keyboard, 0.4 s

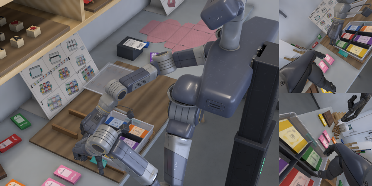R -203 1108 1108, -34 92 18, -47 0 -88, 58, tips 15 10 125, 23 82 125, 7 84 126, -10 41 60, -22 41 55. L -168 1013 899, 0 100 0, 65 0 -76, 96, tips 15 12 123, 23 -105 125, 6 -107 125, -10 -40 67, -21 -39 59. Base. Camera 1188, 0 62 79, 100 0 0

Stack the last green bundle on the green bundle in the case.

R> d7 r13 w32 k1 e5 z9 thumb 0 -4 0 index 0 6 0 middle 0 4 0 ring 0 -1 3 little 0 -1 4 L> a3 f8 w35 q1 x24 thumb 0 -18 1 index 1 14 2 middle 0 15 1
